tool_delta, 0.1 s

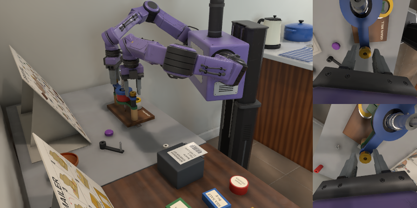R -212 461 1220, 0 100 0, -19 0 -98, 42. L -113 459 1058, -1 100 1, 96 0 29, 42. Base. Camera 613, -1 44 90, 100 2 0

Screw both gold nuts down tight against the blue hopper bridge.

R500500500500500495500 L500500501500500497500 B500500500
